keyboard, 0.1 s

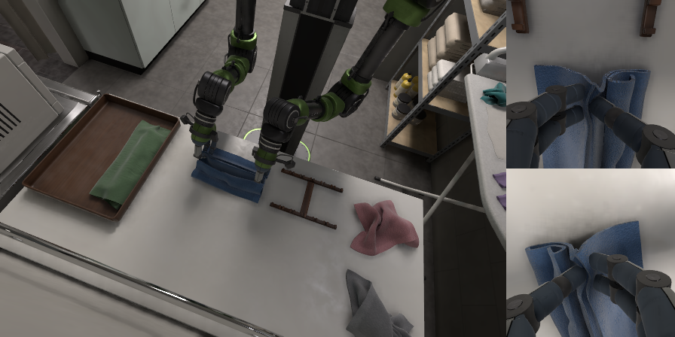R -92 711 451, 0 100 0, 48 0 88, 2, tips 0 -12 145, 12 6 147, -12 7 147. L 92 711 373, 0 100 0, -39 0 -92, 3, tips 0 8 145, 12 -12 148, -12 -12 147. Base. Camera 1628, 8 87 48, 100 -9 0

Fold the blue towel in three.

R> a1 r13 s3 x2 L> r13 s2 x3
